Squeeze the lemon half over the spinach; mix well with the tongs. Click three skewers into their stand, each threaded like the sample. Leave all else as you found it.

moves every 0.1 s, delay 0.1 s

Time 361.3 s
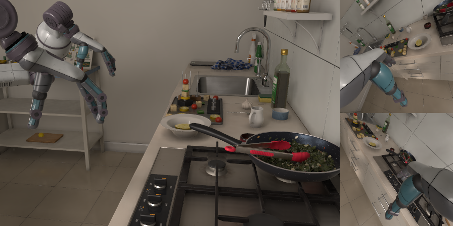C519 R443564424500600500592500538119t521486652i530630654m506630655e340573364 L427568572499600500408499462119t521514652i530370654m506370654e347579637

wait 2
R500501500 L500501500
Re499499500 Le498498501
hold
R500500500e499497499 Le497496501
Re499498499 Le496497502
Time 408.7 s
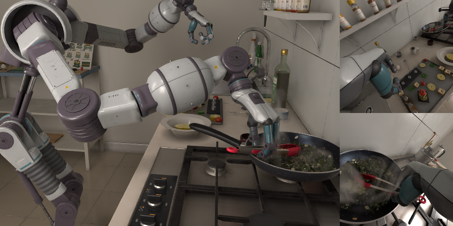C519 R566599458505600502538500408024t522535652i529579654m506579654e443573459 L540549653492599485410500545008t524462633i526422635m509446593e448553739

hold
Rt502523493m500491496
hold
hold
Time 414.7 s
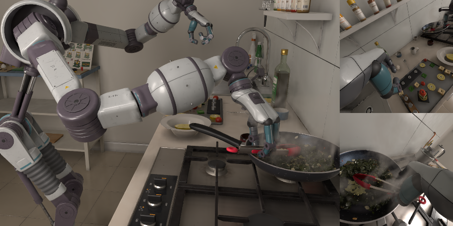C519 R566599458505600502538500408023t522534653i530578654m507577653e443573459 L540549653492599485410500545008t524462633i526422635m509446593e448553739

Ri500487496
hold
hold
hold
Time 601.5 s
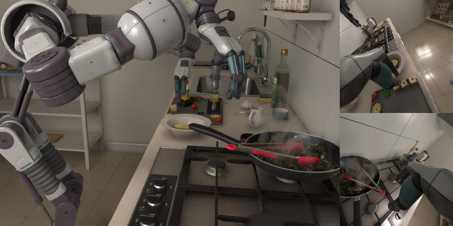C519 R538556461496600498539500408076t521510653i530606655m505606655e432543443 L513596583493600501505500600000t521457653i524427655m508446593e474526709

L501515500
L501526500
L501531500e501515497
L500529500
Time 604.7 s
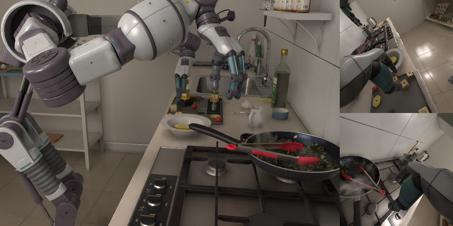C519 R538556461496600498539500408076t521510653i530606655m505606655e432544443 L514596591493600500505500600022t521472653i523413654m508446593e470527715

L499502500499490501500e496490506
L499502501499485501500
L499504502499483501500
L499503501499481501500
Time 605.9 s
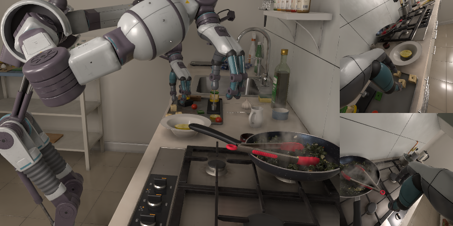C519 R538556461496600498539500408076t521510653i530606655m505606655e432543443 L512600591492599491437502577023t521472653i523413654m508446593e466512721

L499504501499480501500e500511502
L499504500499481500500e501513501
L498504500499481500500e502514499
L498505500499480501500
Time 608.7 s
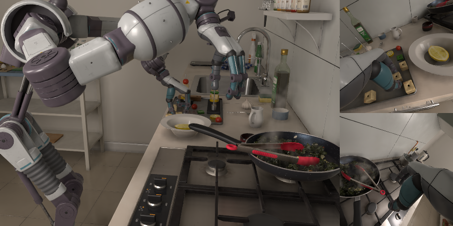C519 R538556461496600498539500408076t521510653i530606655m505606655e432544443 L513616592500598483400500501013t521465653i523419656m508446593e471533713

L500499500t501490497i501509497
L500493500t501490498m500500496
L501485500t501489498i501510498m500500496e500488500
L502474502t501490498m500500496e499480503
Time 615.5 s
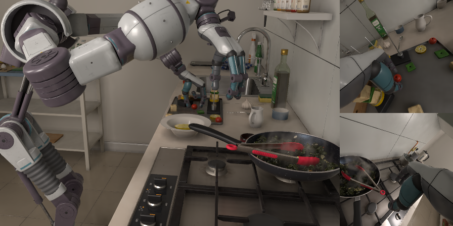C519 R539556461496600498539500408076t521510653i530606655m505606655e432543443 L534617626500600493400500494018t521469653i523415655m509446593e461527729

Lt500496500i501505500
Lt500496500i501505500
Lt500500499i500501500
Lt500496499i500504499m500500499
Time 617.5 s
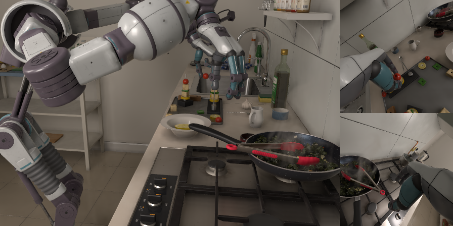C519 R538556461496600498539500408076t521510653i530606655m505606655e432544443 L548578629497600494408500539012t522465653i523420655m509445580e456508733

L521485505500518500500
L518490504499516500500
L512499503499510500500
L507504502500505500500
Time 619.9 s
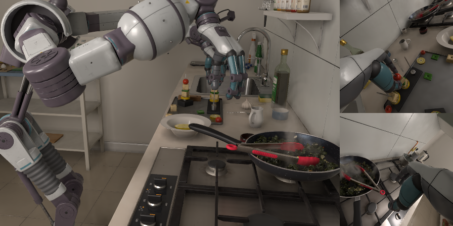C519 R538556461496600498539500408076t521510653i530606655m505606655e432544443 L558590632496600495422500562016t521467653i523417655m509445580e459519731

Lt500503500m500500501
Lm500501506
L500494500m500502509
L500487500m500501509
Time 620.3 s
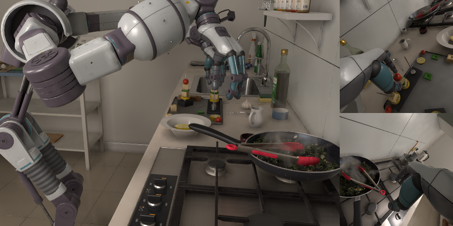C519 R538556461496600498539500408076t521510653i530606655m505606655e432544443 L558590632496600495422500562020t521470653i522414655m509445582e459519731

L500476500m500500506
L500468500e498485500
L500469500m500499502e498485500
L500477500m500499502e499488499
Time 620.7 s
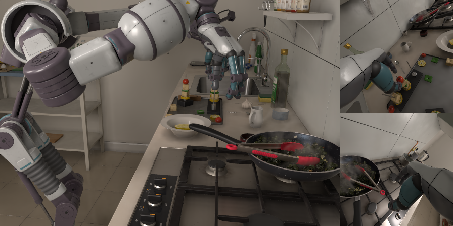C519 R539555461496600498539500408076t521510653i530606655m505606655e432543443 L558579632496600495422500562020t521470653i522413655m509446591e458513731

L500489500
hold
hold
hold
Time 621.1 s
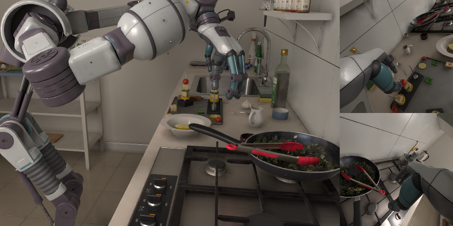C519 R538556461496600498539500408076t521510653i530606655m505606655e432543443 L558574632496600495422500562021t521470653i522413655m509445593e458512731

hold
Lt500503501i500496501
Lt500515503i499483502
Lt500529502i499470501
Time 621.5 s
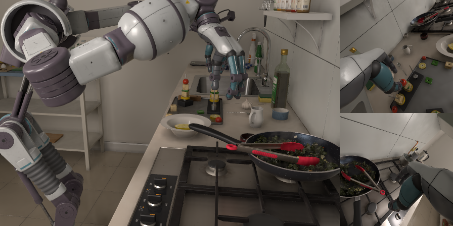C519 R538556461496600498539500408076t521510653i530606655m505606655e432543443 L558574632496600495422500562024t521472654i522411656m509445593e458512731

Lt501532499i500469498
Lt500528496i500475495
Lt500517496
hold
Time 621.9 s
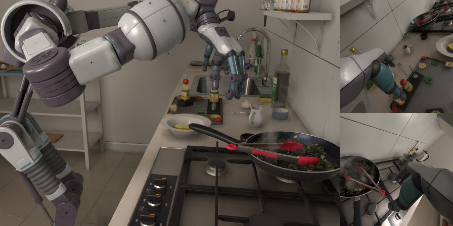C519 R538556461496600498539500408076t521510653i530606655m505606655e432543443 L558575632496600495422500562078t521509653i521376655m509445593e458512731

Li500496499
hold
hold
hold
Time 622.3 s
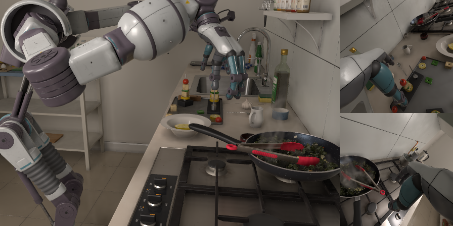C519 R538556461496600498539500408076t521510653i530606655m505606655e432543443 L558575632496600495422500562085t521514652i521371653m509445593e458512731

L498500498500502500500t500491502i500503501
L496500495500504500500t500488502i500506502
L493501492500507500500t500486501i500509502
L491502489499509500500t500488500i500510501
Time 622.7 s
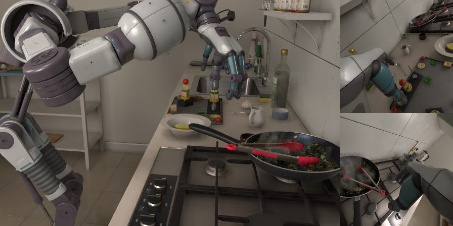C519 R538556461496600498539500408076t521510653i530606655m505606655e432543443 L556575631495600495424500565074t521504654i521375654m509445593e459513731

L489503486499511500500t500490500i500511500
L488503485500512500500t500491500i500510500
L487503484500512500500t500492498i500510500
L487502484499512500500t501490491i500510496
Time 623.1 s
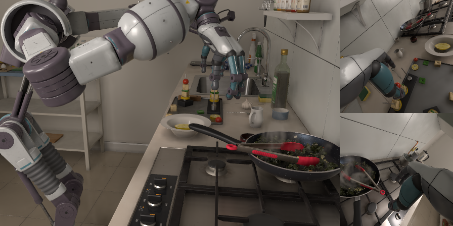C519 R538556461496600498539500408076t521510653i530606655m505606655e432543443 L552576625495600495436500577054t521491653i521389655m509445593e460517729

L487502484499512500500t502489484i500510491e504507496
L487503485499512500500t502490482i501509487e505505494
L488503485499513500500t501496490i503508485
L488502485499513500500t501496495i503509489
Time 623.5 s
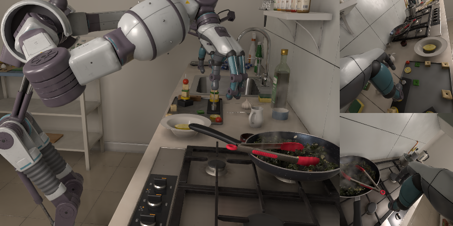C519 R538556461496600498539500408076t521510653i530606655m505606655e432544443 L547577619495600495449501586034t523478638i522402646m509445593e461519728

L487504485500512500500t500496498i501504494
L489504485500511500500t500500499i500499500
L491506488500509500500t500498499i500501499m500500499
L493511492500506500500t500502500i500502500m499500500
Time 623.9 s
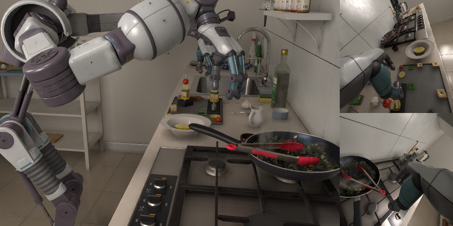C519 R538556461496600498539500408076t521510653i530606655m505606655e432543443 L542578612495600496465502594027t524474633i525409635m509445593e464522725

L496515496499503500500t500498500
L499518498t500499500i500503500e501508499
L500520500500501501500i500501500e501507499
L500520500i500499500
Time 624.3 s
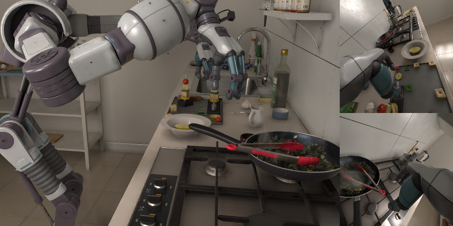C519 R538556461496600498539500408076t521510653i530606655m505606655e432543443 L540584610494600495471503596025t524474633i525411635m508445593e465526724

L500521500500500500500i500499500
L500520500
L500519500
L500520500
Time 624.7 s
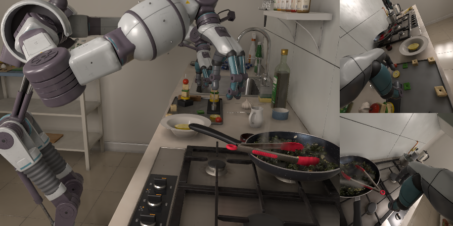C519 R538556461496600498539500408076t521510653i530606655m505606655e432544443 L540594610494600496471503596025t524473633i525411635m508445593e465532723

L500519500e500506499
L500518500
L500513500
L499509500
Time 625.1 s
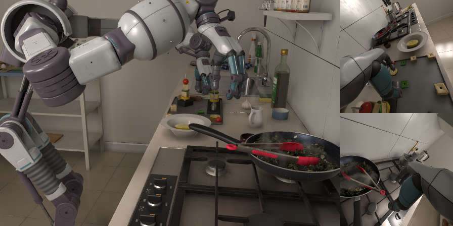C519 R538556461496600498539500408076t521510653i530606655m505606655e432543443 L540601610494600496471503596025t524473633i525411635m508445593e465535723

L500503500
hold
hold
hold
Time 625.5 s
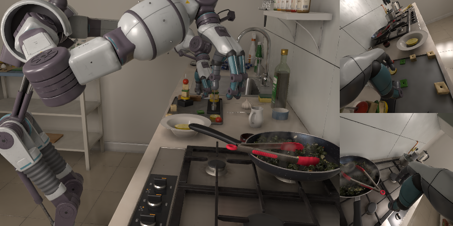C519 R538556461496600498539500408076t521510653i530606655m505606655e432543443 L540603610494600495471503596025t524473633i525411635m508445593e465535723

L500509500
L500519500
L500533500e501516497
L501539500e501518496
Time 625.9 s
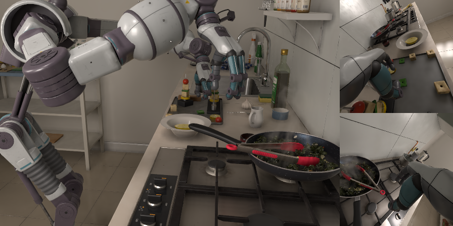C519 R538556461496600498539500408076t521510653i530606655m505606655e432544443 L540608610494600496471503596025t524473633i525411635m508445593e465539722

L501537500e500518496
L500528500e499514497
L500515500
L499508500
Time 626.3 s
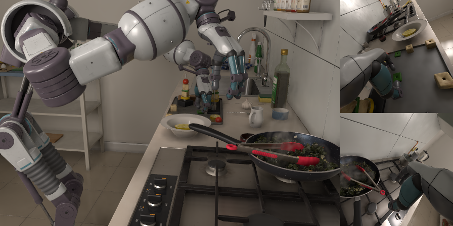C519 R539556461496600498539500408076t521510653i530606655m505606655e432543443 L540622610494600496471502596025t524473633i525411635m508445593e465546720

hold
hold
Lt500498500i500502500
Lt500495500i500505500
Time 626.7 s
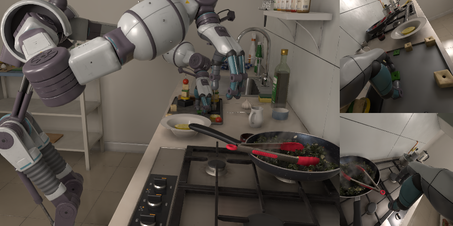C519 R538556461496600498539500408076t521510653i530606655m505606655e432543443 L540623610494600496471502596025t524473633i525411635m508445593e465546720

hold
Li501505500
Lt500498500i501505500
Li501505500
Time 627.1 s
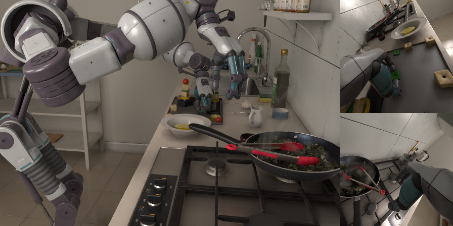C519 R538556461496600498539500408076t521510653i530606655m505606655e432543443 L540623610494600496471502596017t524468633i526417635m508445593e465546720

Lt500502500i500501499
Lt500500499i500502498m501500499
Lt500497499i500503498m501501496
Lt501495499i501504499
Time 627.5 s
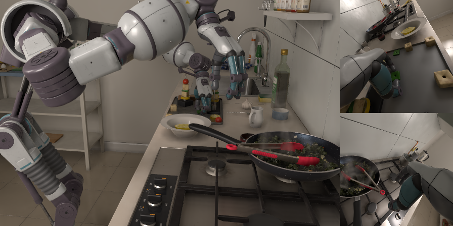C519 R538556461496600498539500408076t521510653i530606655m505606655e432543443 L540623610494600496471503596017t524469633i526418635m508445592e465546720

Lt501495499i501505499m500500496
Lt500495499i501506499m500500496
Lm500500496
Li501507498m500500496
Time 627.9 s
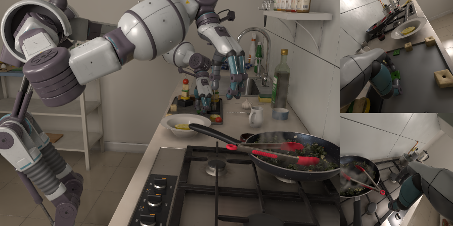C519 R538556461496600498539500408076t521510653i530606655m505606655e432543443 L540623610494600496471503596015t525467633i526419635m509446587e465546720

L500501500m500500496
hold
Lm500500496
hold
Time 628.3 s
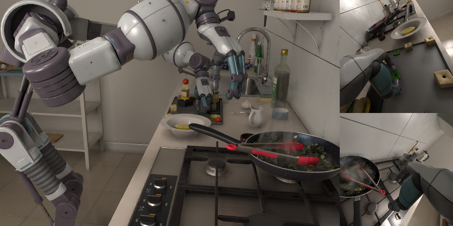C519 R538556461496600498539500408076t521510653i530606655m505606655e432543443 L540623610494600496471503596015t525467633i526419636m509446582e465546720

hold
L500500500m500498499
L500493500
L500483500
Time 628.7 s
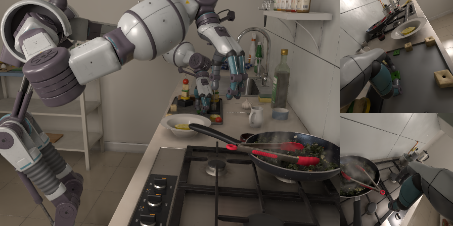C519 R538556461496600498539500408076t521510653i530606655m505606655e432544443 L540623610494600496471502596015t525467633i526419636m509445579e465545721

L500466500t500494498i501507497
L500454500e500474505
L500446500e501469504
L500443500e500470504
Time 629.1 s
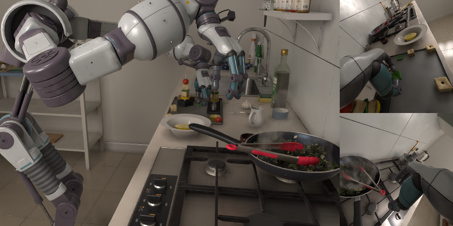C519 R538555461496600498539500408076t521510653i530606655m505606655e432543443 L540607610495600496471503596015t525467634i526420636m509444579e465536723

L500445501500499501500e499473504
L502447503500498501500e498473504
L506459511500495501500e495477507
L510472519500490500500
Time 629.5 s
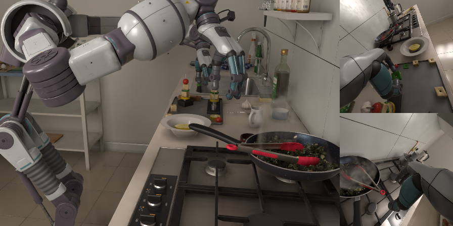C519 R538556461496600498539500408076t521510653i530606655m505606655e432544443 L540584611494600495469503595015t525467634i526420636m509444579e464525725

L515486529500485500500
L518495534500483500500
L519500537500481500500
L520501537500481500500e486489516
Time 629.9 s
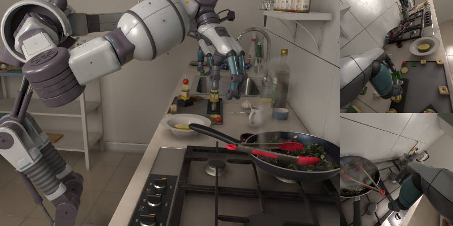C519 R538556461496600498539500408076t521510653i530606655m505606655e432544443 L547579623495600494449503586015t525467634i526420636m509444579e459521732

L520500537500481500500
L519500536500481500500
L518500536500481500500
L517501533501482499500e490490509
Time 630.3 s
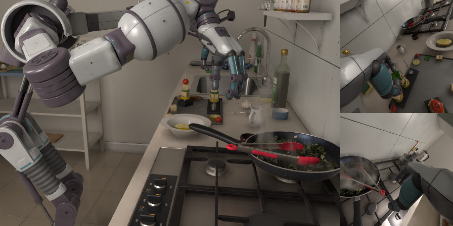C519 R538556461496600498539500408076t521510653i530606655m505606655e432544443 L554579637496600493429503571015t525467634i526420636m509444579e455518736

L514499526501486499500e493491506
L509499516500492499500e496494503
L504501507500496500500e499498501
hold
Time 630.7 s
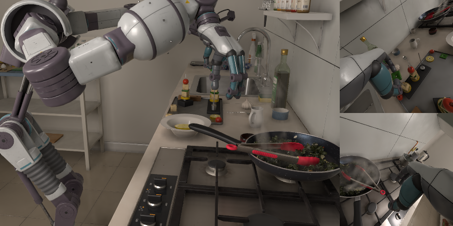C519 R538556461496600498539500408076t521510653i530606655m505606655e432543443 L560579649498600492416503554015t525467634i526420636m509444579e451515739

L500501500501500500500
hold
hold
hold
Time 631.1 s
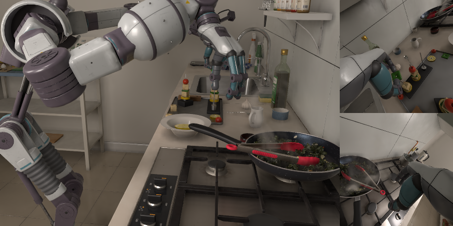C519 R538556461496600498539500408076t521510653i530606655m505606655e432544443 L560579649498600493416502554015t525467634i526420636m509444579e451515739

L501502500
L501503501
L501506501
L502508502
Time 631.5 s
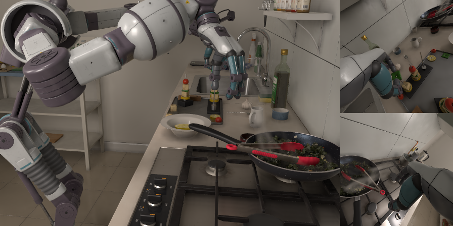C519 R538556461496600498539500408076t521510653i530606655m505606655e432544443 L561580649498600493416502554015t525467634i526420636m509444579e452515739

L501514501
L500520500
L500533500
L500542500e503516498
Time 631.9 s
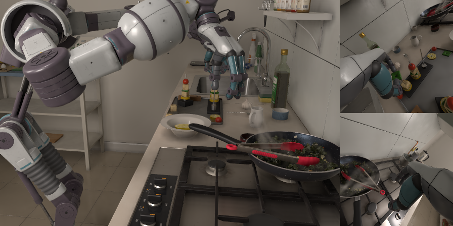C519 R538556461496600498539500408076t521510653i530606655m505606655e432544443 L561585649498600493416502554015t525467634i526420636m509444579e452518739

L500543500e503516498
L501534500t500495498i501505498e502514498
L500523500t500498499i500502499
L500509500t500501500i500499500
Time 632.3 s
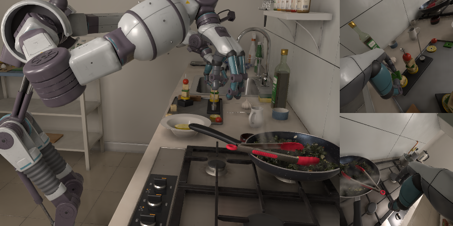C519 R539556461496600498539500408076t521510653i530606655m505606655e432543443 L561603650498600493416502554015t525466634i526420636m509444579e453526738

hold
Lt500502501i500499500
Lt500502500i500499500
Lt500504501i500497500
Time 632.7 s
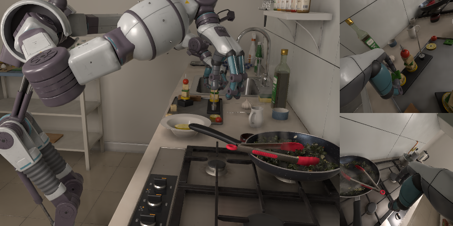C519 R538556461496600498539500408076t521510653i530606655m505606655e432543443 L561605650498600493416502554017t525468634i526418636m509444579e453526738

Lt500506500i499493499m500501504
L500500500t500506500m500502508
L500498500t499503499i499497499m500502509
L500491500t500498499m500500508
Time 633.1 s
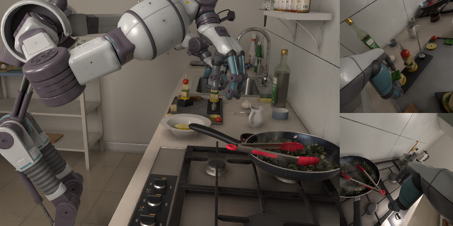C519 R538556461496600498539500408076t521510653i530606655m505606655e432543443 L561605650498600493416502554025t525474634i525412635m509445583e453526738

L500481500t500497500m500500506
L500466500t500497500i500501500e498483502
L500454500e497478502
L500448500m500500501e496477502
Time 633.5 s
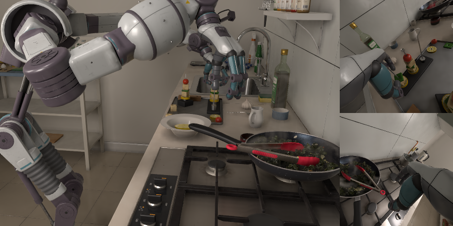C519 R539556461496600498539500408076t521510653i530606655m505606655e432544443 L561594650498600493416503554023t524472633i525412635m509446592e452520739

L500451499e496478501
L500464500
L501477500
L500490500
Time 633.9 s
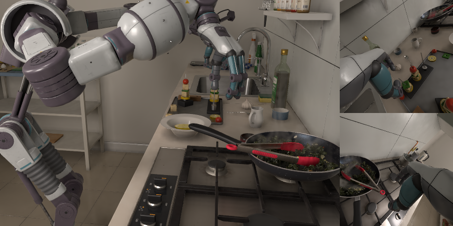C519 R538555461496600498539500408076t521510653i530606655m505606655e432543443 L561577649499600493416503554022t524471633i525412635m509446593e451514739

hold
hold
hold
Lt500501502i499498504
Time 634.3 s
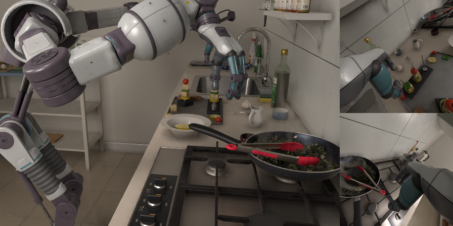C519 R539556461496600498539500408076t521510653i530606655m505606655e432543443 L561574649498600493416502554022t524471633i525412635m509446593e451513739

Lt500508511i497489513
Lt501523519i497473518
Lt501535516i498465513
Lt500532507i500472504
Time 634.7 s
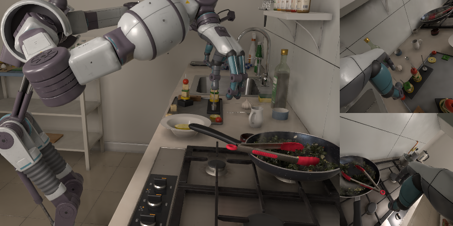C519 R538556461496600498539500408076t521510653i530606655m505606655e432543443 L561574649498600493416502554048t525487649i521391652m509446593e451513739

Lt497519501
hold
Lt497504499
hold
